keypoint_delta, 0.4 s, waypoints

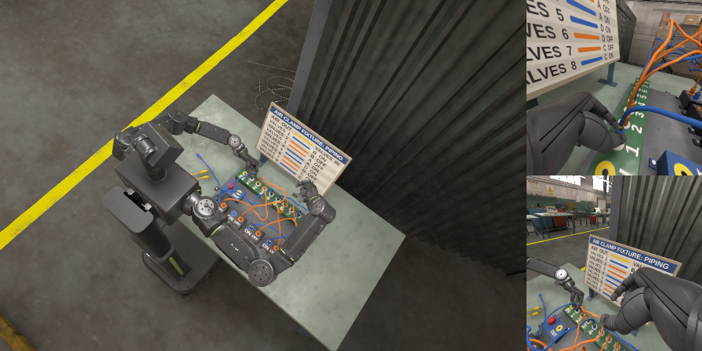R 251 1218 505, -52 82 23, 40 0 92, 14, tips 13 21 104, 13 58 105, 5 36 63, -8 34 55, -18 33 50. L 99 1577 725, 3 66 -75, -100 0 -4, 3, tips 14 -28 105, 13 -49 105, 6 -38 53, -9 -36 47, -18 -35 43. Base. Camera 1652, 9 90 42, 100 -10 0

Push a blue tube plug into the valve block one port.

R500500500503500504499501496t500500500i500500500m500500500r500500500l500500500 L499518501503497499494498498t504472488i505526486m500500500r500501500l500500500 B501500500
